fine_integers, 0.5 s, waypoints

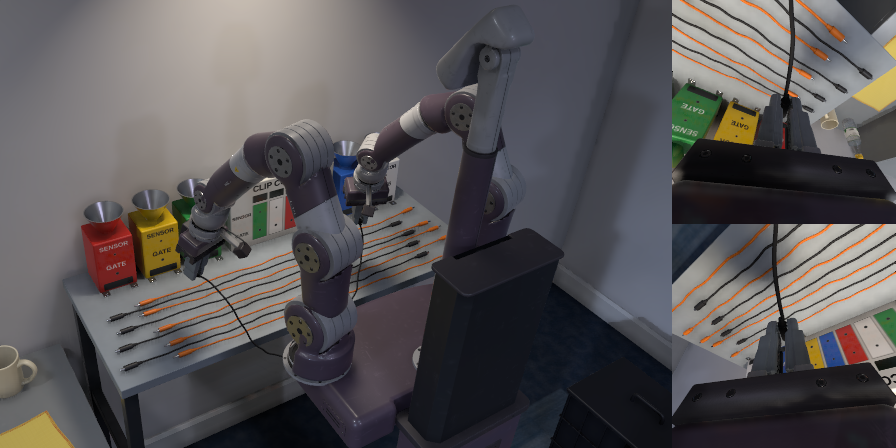R 387 -133 962, 27 -12 -95, 38 93 -1, 10. L 386 292 962, 27 12 -96, -38 93 1, 11. Base. Camera -717 739 1907, 67 -48 -57, -55 -83 7
38661,-13296,96239,5463,27893,-961,1043,38571,29162,96247,-5497,27977,899,1072,0,0,0

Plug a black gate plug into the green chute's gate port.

52565,-2106,88135,55,27284,-5,0,52296,21574,88225,-119,27253,-3,0,-4,11,5
